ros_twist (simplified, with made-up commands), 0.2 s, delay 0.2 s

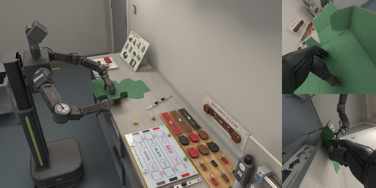R 484 -284 880, 44 24 -86, -5 97 25, 0, tips 28 65 79, 24 91 102, 5 34 54, -8 32 50, -19 31 46. L 535 1 834, 1 0 -100, -38 92 0, 81, tips 13 11 103, 17 -90 104, 4 -90 105, -11 -90 102, -24 -88 86. Base. Camera 185 -1696 1947, 29 78 -55, 94 -35 1

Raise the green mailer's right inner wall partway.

right_twist: {linear: {x: 0.009, y: 0.129, z: 0.064}, angular: {x: -0.01, y: 0.46, z: -0.25}}
right_gripper: {position: 0.000}
right_thumb: {thumb_x: 0.000, thumb_y: 0.000, thumb_z: 0.000}
right_index: {index_x: 0.000, index_y: 0.000, index_z: 0.000}
right_middle: {middle_x: 0.000, middle_y: 0.000, middle_z: 0.000}
right_ring: {ring_x: 0.000, ring_y: 0.000, ring_z: 0.000}
right_little: {little_x: 0.000, little_y: 0.000, little_z: 0.000}
left_twist: {linear: {x: 0.000, y: 0.000, z: 0.000}, angular: {x: 0.00, y: 0.00, z: 0.00}}
left_gripper: {position: 0.081}
left_thumb: {thumb_x: 0.000, thumb_y: 0.000, thumb_z: 0.000}
left_index: {index_x: 0.000, index_y: 0.000, index_z: 0.000}
left_middle: {middle_x: 0.000, middle_y: 0.000, middle_z: 0.000}
left_ring: {ring_x: 0.000, ring_y: 0.000, ring_z: 0.000}
left_little: {little_x: 0.000, little_y: 0.000, little_z: 0.000}
cmd_vel: {linear: {x: 0.000, y: 0.000}, angular: {z: 0.00}}
